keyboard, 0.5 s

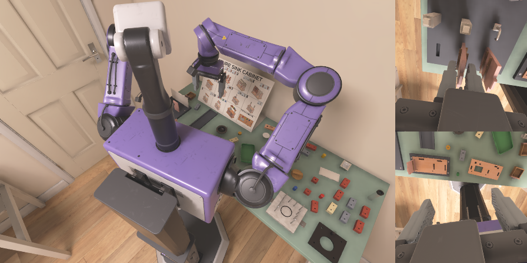R 18 485 594, 0 100 0, 89 0 -46, 94. L -294 792 828, 0 100 0, 72 0 -70, 18. Base. Camera 865, -4 78 63, 100 5 0

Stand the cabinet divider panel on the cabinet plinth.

L> f1 x18
